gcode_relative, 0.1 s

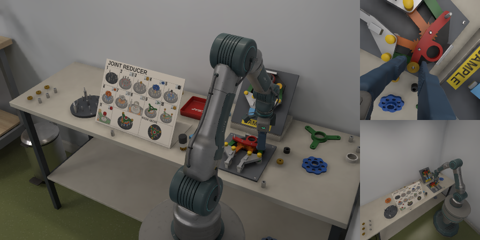R 523 65 909, 8 4 -100, 87 48 9, 32. Base. Camera -572 -524 1911, 59 56 -59, 66 -75 -5

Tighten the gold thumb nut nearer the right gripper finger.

G91 G1 X-2.0 Y1.9 Z0.1 A0.2 B0.2 C11.9 S31.7
